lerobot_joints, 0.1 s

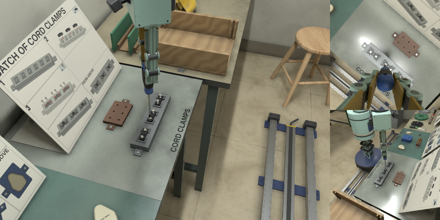R joints 44 40 93 0 47 -77, 622 -577 216, 0 0 -100, 55 -84 0, 32. Torso joints 145. Camera 394 28 726, 21 -67 -71, -96 -29 0
{"j1.pos": 44.3, "j2.pos": 40.0, "j3.pos": 92.9, "j4.pos": 0.0, "j5.pos": 47.1, "j6.pos": -77.5, "grip.pos": 18, "t1.pos": 145.4}

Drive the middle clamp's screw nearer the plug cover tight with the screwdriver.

{"j1.pos": 44.3, "j2.pos": 40.2, "j3.pos": 92.9, "j4.pos": -0.1, "j5.pos": 46.7, "j6.pos": -97.4, "grip.pos": 0, "t1.pos": 145.4}
